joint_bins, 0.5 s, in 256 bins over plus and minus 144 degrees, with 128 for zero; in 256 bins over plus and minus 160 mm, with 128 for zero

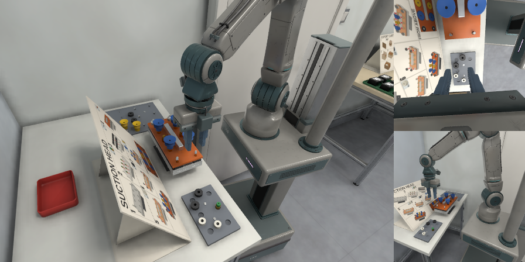R joints -33 7 -7 116 1 57 106, 415 176 215, 0 0 -100, -99 -17 0, 33. Torso joints 526. Base. Camera 586 590 621, -30 -72 -63, -94 33 7

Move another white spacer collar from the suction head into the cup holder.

139 127 121 129 129 128 110 76 128 128 128 128
